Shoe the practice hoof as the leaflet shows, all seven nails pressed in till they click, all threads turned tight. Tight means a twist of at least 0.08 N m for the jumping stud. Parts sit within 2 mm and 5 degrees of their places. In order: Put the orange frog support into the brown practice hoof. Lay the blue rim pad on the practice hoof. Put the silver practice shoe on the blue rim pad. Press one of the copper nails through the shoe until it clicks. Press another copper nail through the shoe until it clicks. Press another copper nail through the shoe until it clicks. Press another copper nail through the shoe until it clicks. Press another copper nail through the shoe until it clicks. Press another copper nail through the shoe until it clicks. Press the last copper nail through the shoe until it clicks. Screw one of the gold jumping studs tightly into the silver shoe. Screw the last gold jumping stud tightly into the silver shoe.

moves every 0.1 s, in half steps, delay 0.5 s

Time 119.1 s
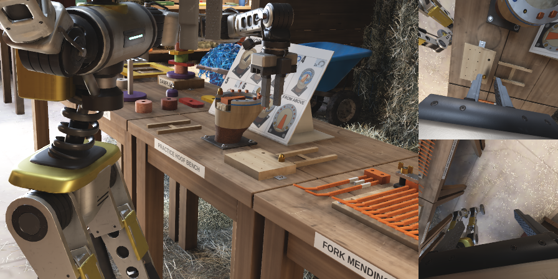C517 R500517418500600500475500403110e431483417 L549575565500600500573500569028e523533631

L501558502
L498538501
L498518501
hold
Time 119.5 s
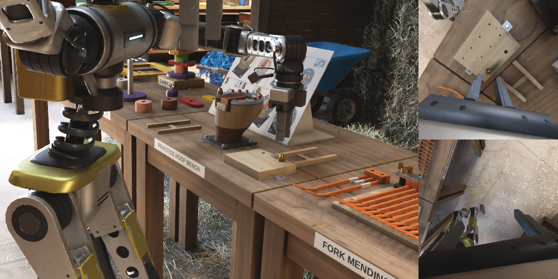C517 R500517418500600500475500403110e431483417 L553595557499600500548500588028e527541624

hold
L500500500
L500500500500500500472
hold
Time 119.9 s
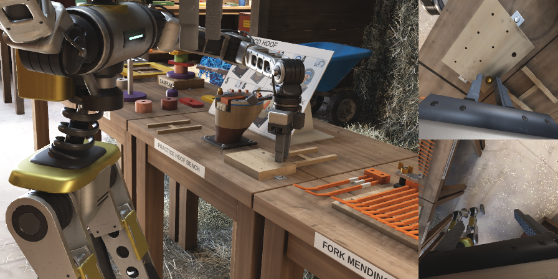C517 R500517418500600500475500403110e431483417 L553604557499600500548500588028e526545624

hold
hold
L500498500
L500484500
L498466501500498500500
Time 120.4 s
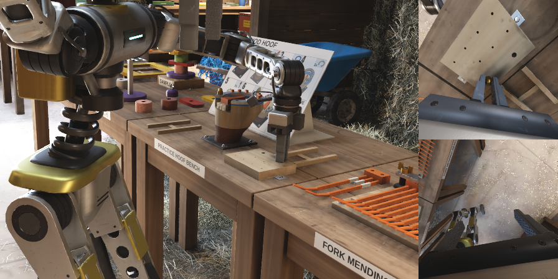C517 R500517418500600500475500403110e431483417 L553604557499600500548500588014e526545624

L496444508502488499500
L489426519500474500500
L480420539500450500500
L469424558500426500500
L462436568500412500500
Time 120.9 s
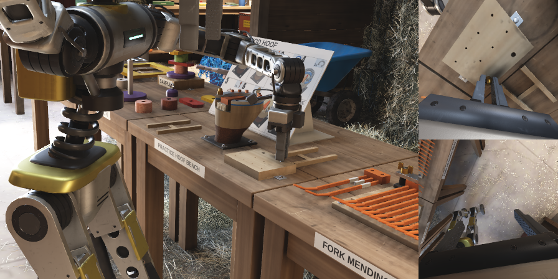C517 R500517418500600500475500403110e431483417 L553601557499600500548500588014e526544624

L459448571501406502500
L457454572501402502500
L459456573501402502500
L459456573500402500500
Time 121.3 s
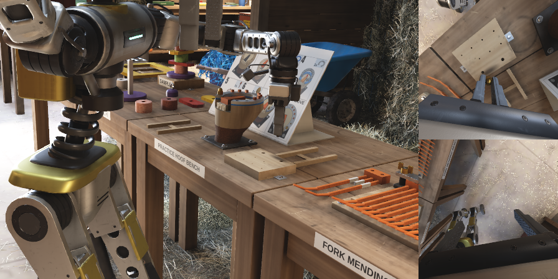C517 R500517418500600500475500403110e431483417 L549584565500600500512500599014e521537632

L459456573500402500500
L459462571500406500500
L462472568501410502500
L469498555501426502500
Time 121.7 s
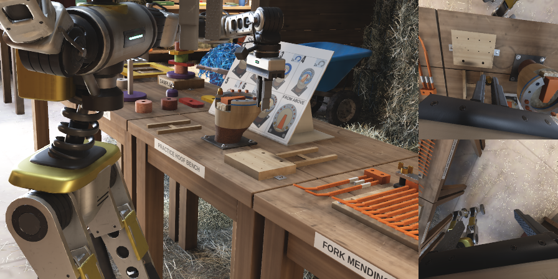C517 R500517418500600500475500403110e431483417 L540573581500600500443500582014e508531645

L477524539500448500500
L489534521500472500500
L496530508
L500524500500498500500
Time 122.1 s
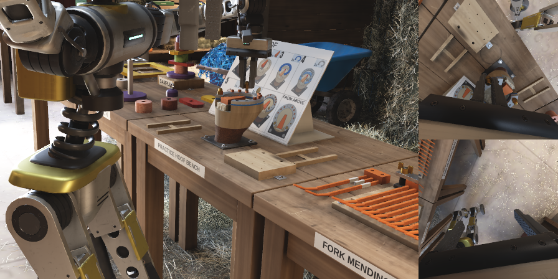C517 R500517418500600500475500403110e431483417 L531565597500600500403500523014e489526654

L500520500
L500512500
L500506500
hold
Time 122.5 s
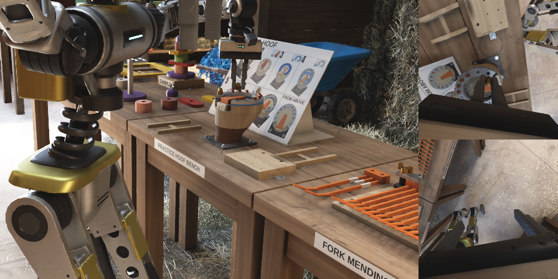C517 R500517418500600500475500403110e431483417 L528571603500600500400500498014e480524656

hold
hold
L500504500e503508500
L500510500
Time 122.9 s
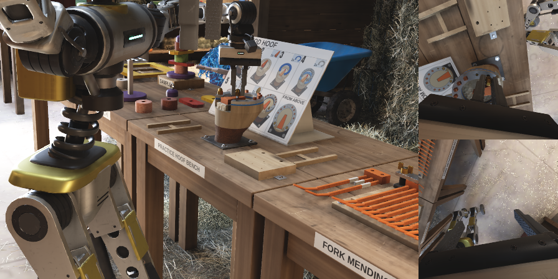C517 R500517418500600500475500403110e431483417 L527574603500600500400500498014e479524656

L500510500
L500508500500508500500
L500504500500550500500
L500502500500594500500
L500502500500612500500
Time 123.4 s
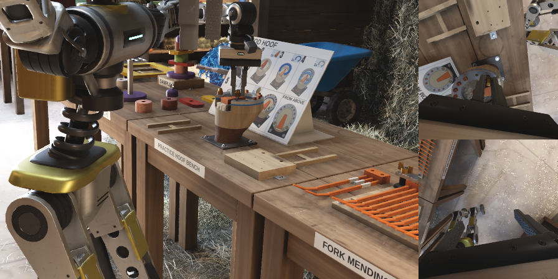C517 R500517418500600500475500403110e431483417 L527575603500600500400500498014e479525656

L500502500500616500500
L500502500500616500500
L500502500500616500500
L500502500500618500500
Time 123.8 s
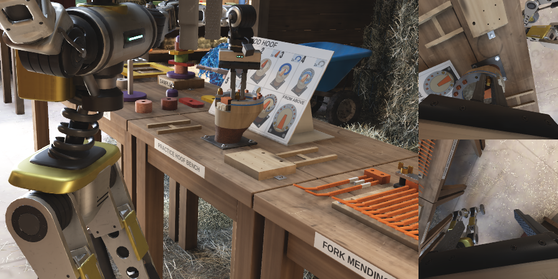C517 R500517418500600500475500403110e431483417 L527576603500600500403500524014e479525656

L500502500501618502500
L500502500501616502500e506506501
L500502500498616501500
L500502500498616501500
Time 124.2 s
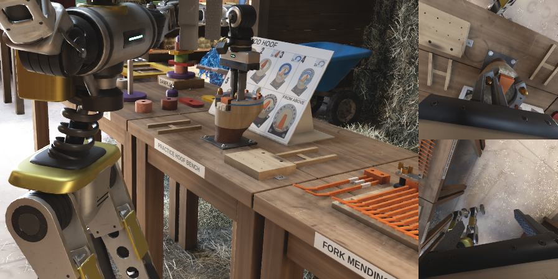C517 R500517418500600500475500403110e431483417 L528576603500600500456500590014e479525656

L500502500500616500500
L500502500500618500500
L500502500500618500500
L500502500500616500500
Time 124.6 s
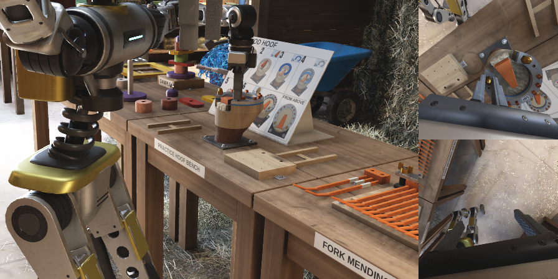C517 R500517418500600500475500403110e431483417 L528576603500600500543500590014e479525656

L500502500501616502500
L500502500501618502500e504506502
L500502500498618501500
L500502500498616501500
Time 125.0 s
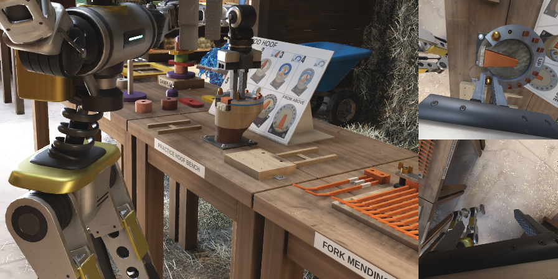C517 R500517418500600500475500403110e431483417 L527576603500600500597500524014e479525656

L500502500500616500500
L500502500500616500500
L500500500500616500500
L500500500500618500500
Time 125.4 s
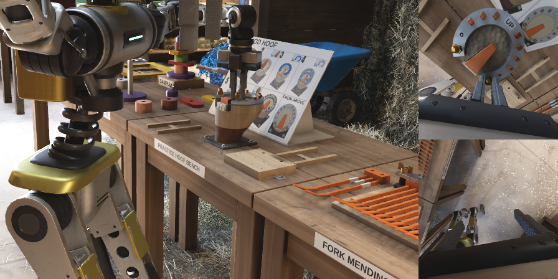C517 R500517418500600500475500403110e431483417 L527576603500600500579500439014e479525656

L500500500500610500500
L500500500501568502500
Le504506502
hold
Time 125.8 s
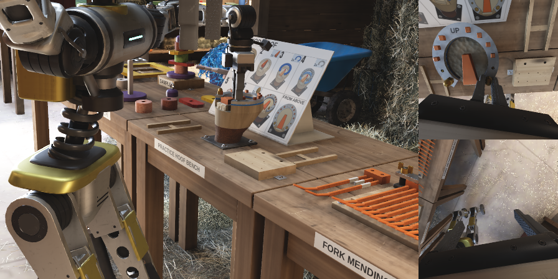C517 R500517418500600500475500403110e431483417 L527576603500600500503500400014e479525656

L500500500500500500500
hold
L500500500500500500510
hold
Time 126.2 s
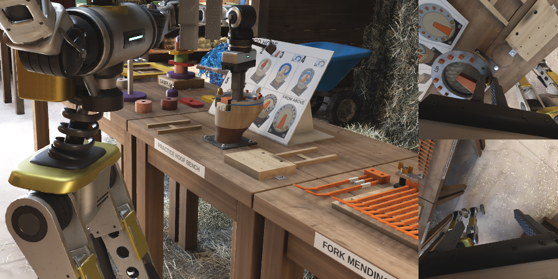C517 R500517418500600500475500403110e431483417 L527576603500600500443500418014e479525656

hold
hold
L500500500500492500500
L500500500500452500500
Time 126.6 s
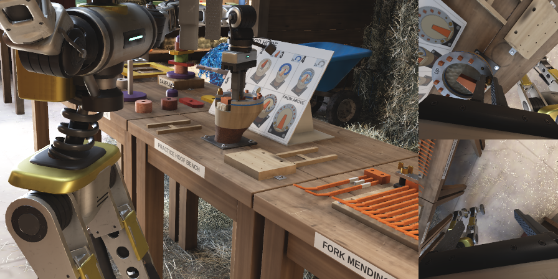C517 R500517418500600500475500403110e431483417 L527576603500600500443500418014e479525656

L500500500500408500500
L500500500500390500500
L500500500500386500500
L500500500500386500500
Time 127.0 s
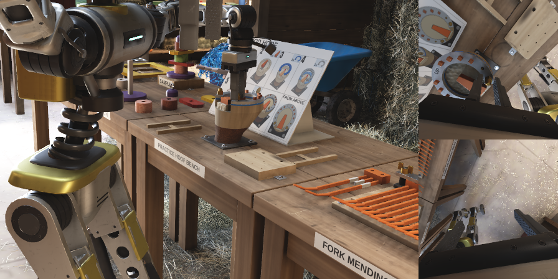C517 R500517418500600500475500403110e431483417 L527576603500600500445500416024e479525656

L500502500500386500500
L500500500500384500500e501504502
L502500499502384499500
L502500499502386499500
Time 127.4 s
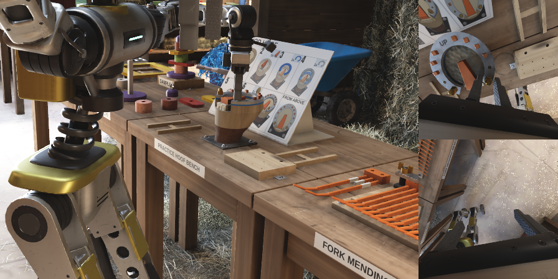C517 R500517418500600500475500403110e431483417 L527576603500600500519500402024e479525656

L500500500500386500500
L498500501500386500500
L498500501500386500500
L500500500500386500500
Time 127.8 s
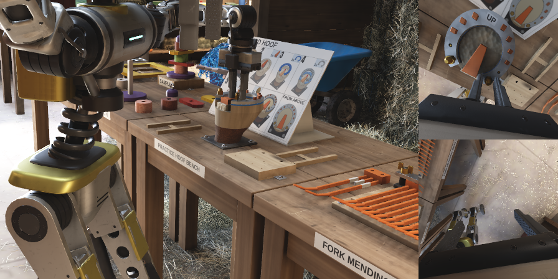C517 R500517418500600500475500403110e431483417 L528576603500600500588500452024e480525656

L502500499502386499500e501504502
L502500499502386499500
L500500500500386500500
L498500501500386500500
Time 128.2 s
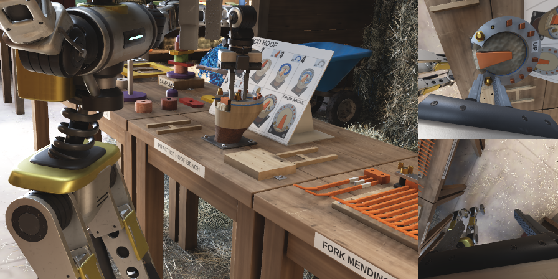C517 R500517418500600500475500403110e431483417 L527576603500600500593500536024e479525656

L500500500502386499500
L500500500500386500500
L500500500500386500500e500504503
L500500500502384499500
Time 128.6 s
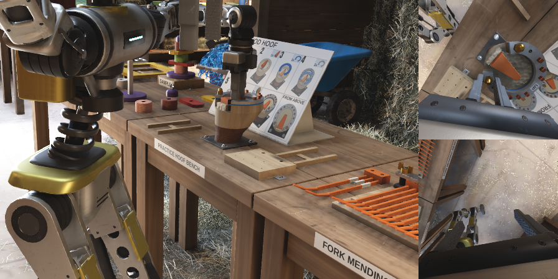C517 R500517418500600500475500403110e431483417 L527576603499600500533500594024e480525656

L500500500502384499500
L500500500500386500500
L500500500500394500476
L500500500500434500500
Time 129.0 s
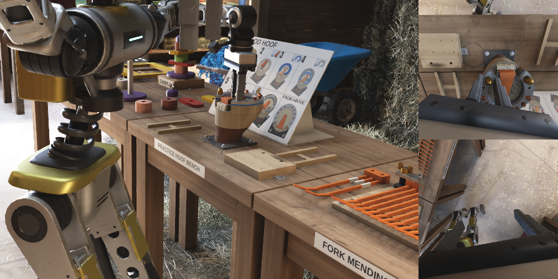C517 R500517418500600500475500403110e431483417 L527576603500600500449500586024e479525656

L500500500500478500500
hold
L500500500500508500500
L500500500500550500500
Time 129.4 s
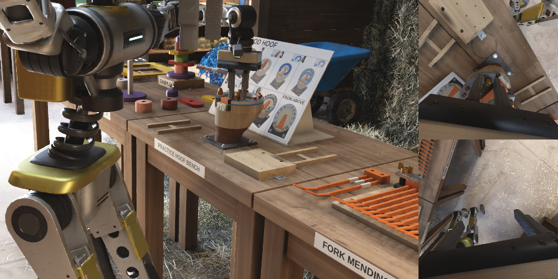C517 R500517418500600500475500403110e431483417 L527576603500600500402500518015e479525656

L500500500500594500500
L500500500500612500500
L500500500498614501500e501506502
L500500500498616501500
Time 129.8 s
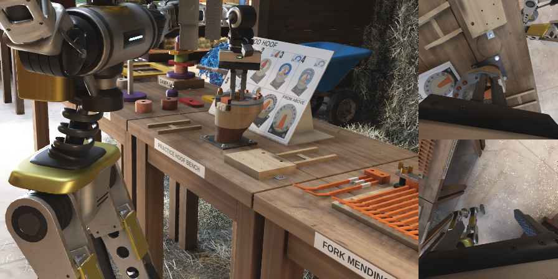C517 R500517418500600500475500403110e431483417 L527576603500600500401500510014e479525656

L500500500500616500500
L500500500500616500500
L500500500500616500500
L500500500500616500500
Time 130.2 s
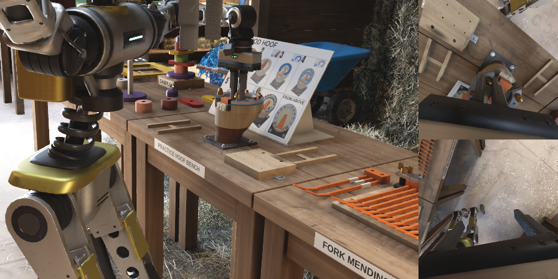C517 R500517418500600500475500403110e431483417 L527576603500600500437500577014e479525656

L500500500500616500500
L500500500500616500500
L500500500498616501500e503504500
L500500500498616501500
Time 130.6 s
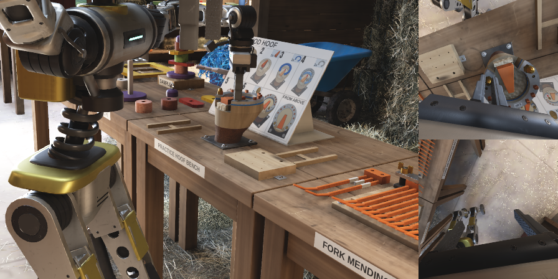C517 R500517418500600500475500403110e431483417 L528576603500600500520500598014e479525656

L500500500500616500500
L500500500500616500500
L500500500500618500500
L500500500500618500500
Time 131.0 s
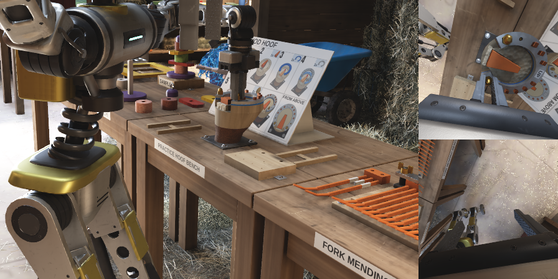C517 R500517418500600500475500403110e431483417 L527576603500600500588500547014e479525656

L500500500500616500500
L500500500500616500500e504508502
L500500500500616500500
L500500500500616500500
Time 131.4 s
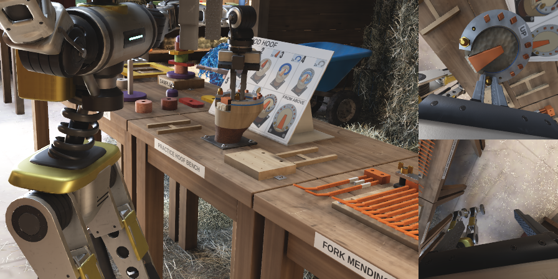C517 R500517418500600500475500403110e431483417 L528576603500600500592500461014e479525656

L500500500501616502500
L500500500500616500500
L500500500500608500500
L500500500500568500500
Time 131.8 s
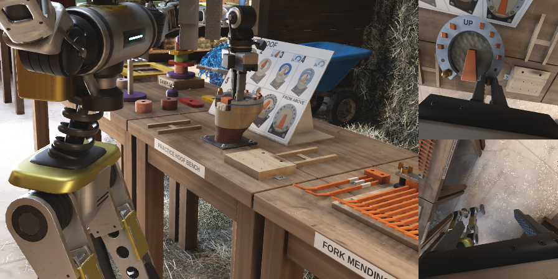C517 R500517418500600500475500403110e431483417 L528576603500600500528500404014e479526656

hold
hold
hold
L500500500500500500510
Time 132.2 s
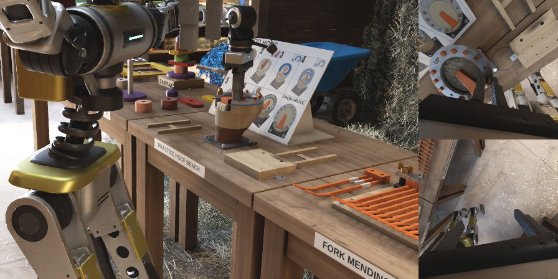C517 R500517418500600500475500403110e431483417 L528576603500600500445500416014e479525656

hold
hold
hold
L500500500500474500500
L500500500500428500500
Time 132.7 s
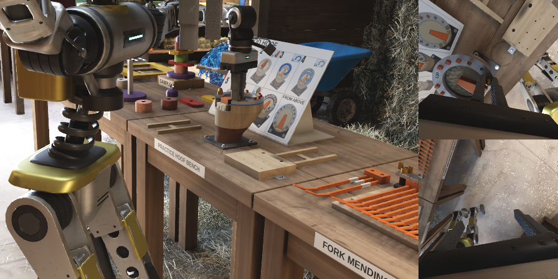C517 R500517418500600500475500403110e431483417 L528576603500600500437500422014e479525656

L500500500500396500500
L500500500500386500500
L500500500500386500500
L500500500500386500500e501506502
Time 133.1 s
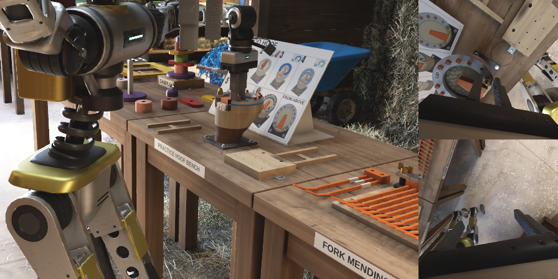C517 R500517418500600500475500403110e431483417 L528576603500600500443500418024e479525656

L500500500500386500500
L500500500500386500500
L498500501500386500500
L500500500500386500500
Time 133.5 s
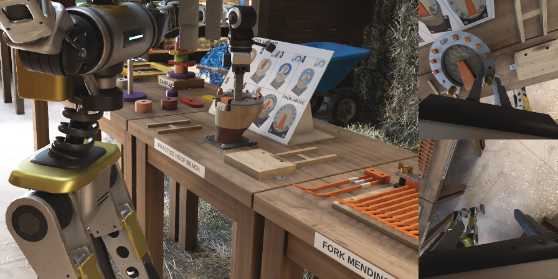C517 R500517418500600500475500403110e431483417 L527576603500600500522500402024e479525656

L500500500500386500500
L500500500500386500500
L500500500502384499500
L500500500502384499500
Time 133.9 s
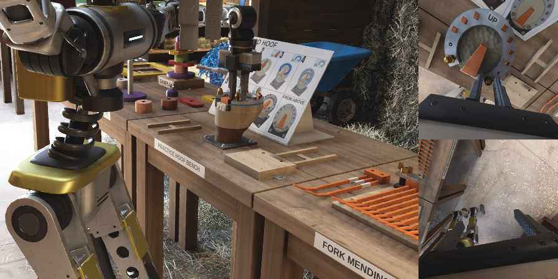C517 R500517418500600500475500403110e431483417 L527576603500600500589500454024e479525656

L500500500500386500500e503504500
L500500500500386500500
L500500500500386500500
L499500498500386500500
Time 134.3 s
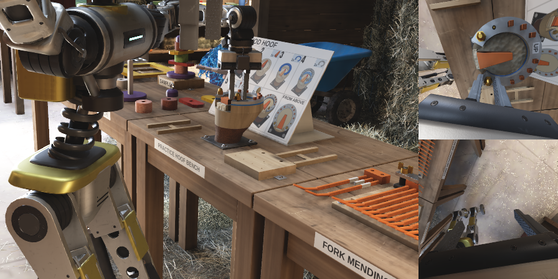C517 R500517418500600500475500403110e431483417 L527576603500600500592500539024e479525656

L500500500500386500500
L500500500502386499500
L500500500502386499500
L500500500500386500500e503506500
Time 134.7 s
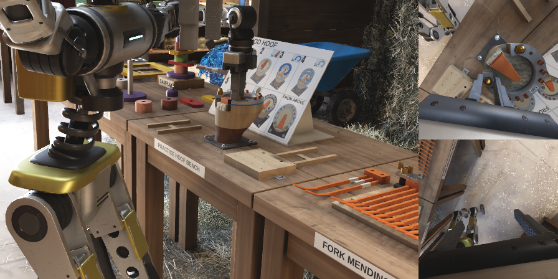C517 R500517418500600500475500403110e431483417 L527576603500600500530500595024e479525656

L500500500500386500500
L500500500500386500500
L500500500500412500476
L500500500500458500500
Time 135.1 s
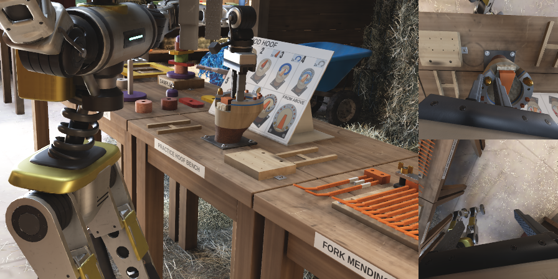C517 R500517418500600500475500403110e431483417 L527576603500600500446500584024e479524656

L500500500500488500500
hold
L500500500500526500500
L500500500500574500500
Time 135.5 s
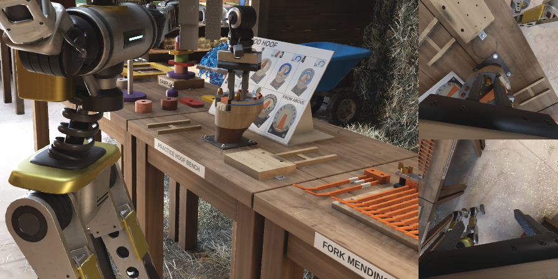C517 R500517418500600500475500403110e431483417 L527576603500600500402500521015e479525656

L500500500500604500500
L500500500500612500500
L500500500500614500500
L500500500500616500500
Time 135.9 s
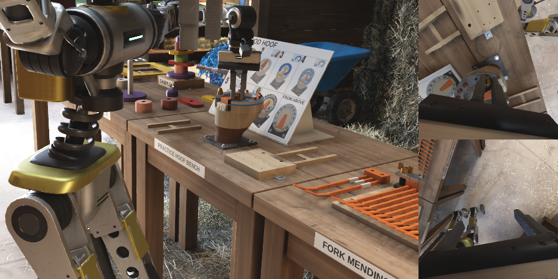C517 R500517418500600500475500403110e431483417 L527576603500600500403500523014e479525656

L500500500500616500500e503506500
L500500500500614500500
L500500500500614500500
L500500500501614502500
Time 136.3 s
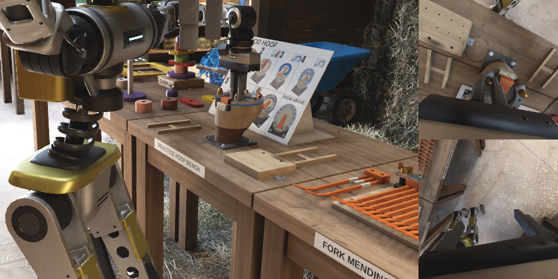C517 R500517418500600500475500403110e431483417 L527576603500600500451500587014e479524656

L500500500501614502500
L500500500498614501500
L500500500498614501500
L500500500500614500500
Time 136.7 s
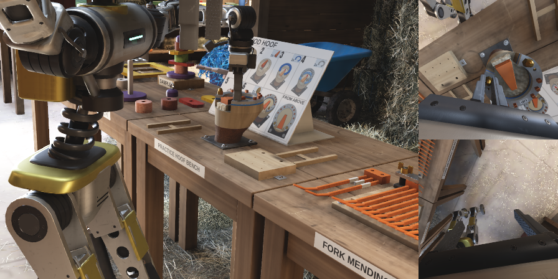C517 R500517418500600500475500403110e431483417 L527576603500600500536500593014e479525656

L500500500500614500500
L500500500501614502500e504506502
L500500500501616502500
L500500500498616501500
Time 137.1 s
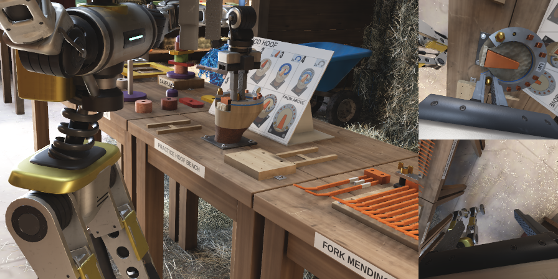C517 R500517418500600500475500403110e431483417 L528576603500600500594500533014e479525656

L500500500498614501500
L500500500500614500500
L500500500500614500500
L500500500500614500500
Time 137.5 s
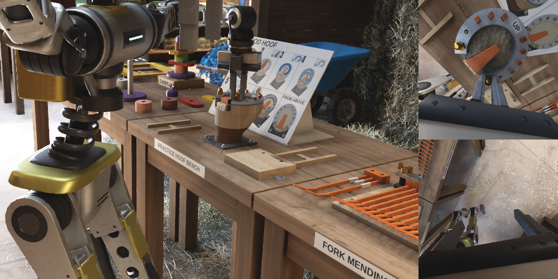C517 R500517418500600500475500403110e431483417 L528577603500600500586500449014e479525656

L500500500500614500500
L500500500501614502500e504506502
L500500500501588502500
L500500500500542500500
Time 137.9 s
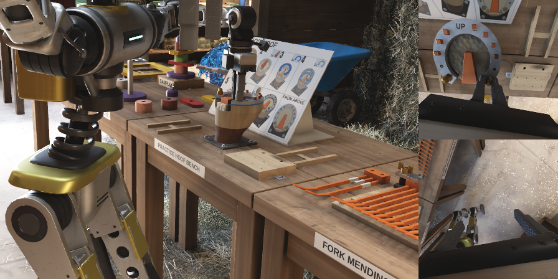C517 R500517418500600500475500403110e431483417 L528577603500600500516500401014e479525656

L500500500500512500500
hold
hold
L500500500500500500510
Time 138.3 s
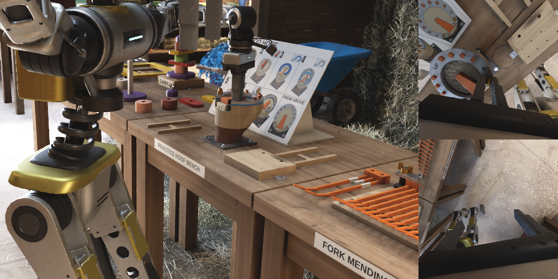C517 R500517418500600500475500403110e431483417 L528577603500600500441500419014e480525656

hold
hold
hold
L500500500500472500500
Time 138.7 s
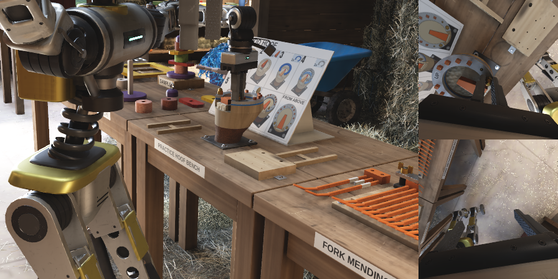C517 R500517418500600500475500403110e431483417 L528577603500600500437500423014e479525656

L500500500500426500500
L500500500500396500500
L500500500500388500500
L500500500500386500500
L500500500500386500500
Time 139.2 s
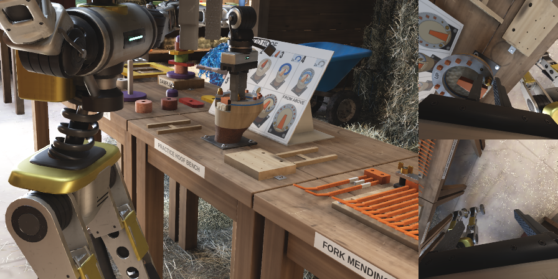C517 R500517418500600500475500403110e431483417 L528577603500600500439500421024e479525656

L500500500500386500500e501504502
L500500500500386500500
L500500500500386500500
L500500500502384499500
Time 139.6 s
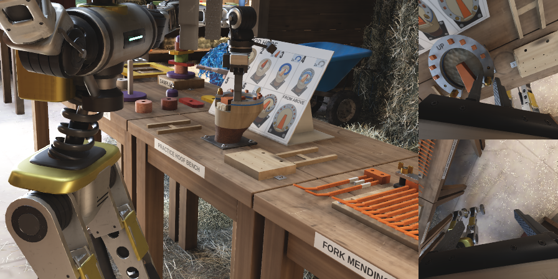C517 R500517418500600500475500403110e431483417 L528577603500600500511500401024e480525656

L500500500502384499500
L500500500500386500500
L500500500500386500500
L500500500500386500500e501504502
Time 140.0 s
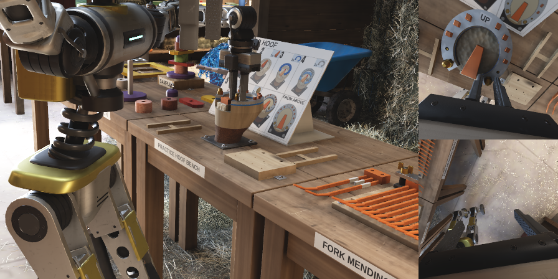C517 R500517418500600500475500403110e431483417 L528577603500600500583500445024e479525656

L500500500500386500500
L500500500502386499500
L500500500502386499500
L499500498500386500500
